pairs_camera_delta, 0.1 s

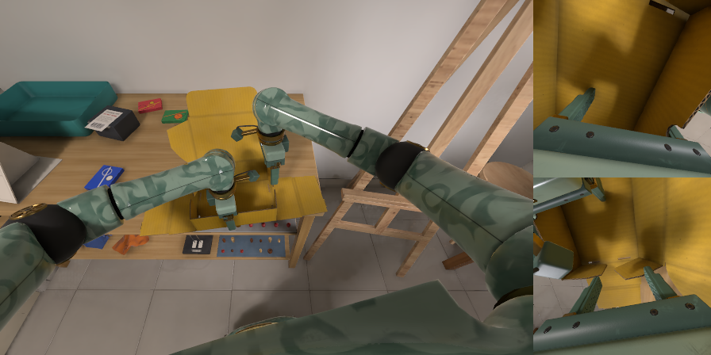R 13 -22 631, 2 65 76, -21 -74 64, 74. L -111 102 643, 0 59 81, 22 79 -57, 91. Base. Head -13 53. Camera 587, 0 -61 -79

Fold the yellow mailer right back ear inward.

R: position x=+5 y=+25 z=+0 rotation rx=-0.4 ry=+0.0 rz=+0.0 grip=-3 | L: position x=-1 y=+4 z=+5 rotation rx=-1.4 ry=-0.3 rz=-0.4 grip=-1 | base forward=+0 left=+0 turn_left=+0.0 | head pan=+0.0 tilt=-0.1
